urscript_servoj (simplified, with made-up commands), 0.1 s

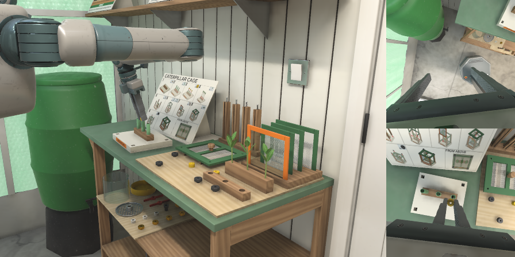R joints 89 29 -99 115 -110 88 -67, 586 -122 128, 26 -12 -96, -43 -90 0, 21. L joints 110 78 -83 128 -69 109 -127, 397 420 339, 0 0 -100, 0 -100 0, 128. Torso joints 782. Base. Camera -484 -1012 456, 83 50 -26, 52 -86 0
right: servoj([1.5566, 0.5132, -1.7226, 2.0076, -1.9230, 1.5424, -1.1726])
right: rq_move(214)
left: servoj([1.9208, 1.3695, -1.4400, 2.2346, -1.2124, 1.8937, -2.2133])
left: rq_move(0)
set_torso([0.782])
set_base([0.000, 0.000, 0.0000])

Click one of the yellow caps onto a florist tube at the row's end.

right: servoj([1.5797, 0.3607, -1.7449, 1.8807, -1.9739, 1.5532, -1.1477])
right: rq_move(255)
left: servoj([1.9101, 1.3693, -1.4262, 2.2353, -1.2110, 1.8961, -2.2111])
set_base([0.000, 0.000, -0.0001])
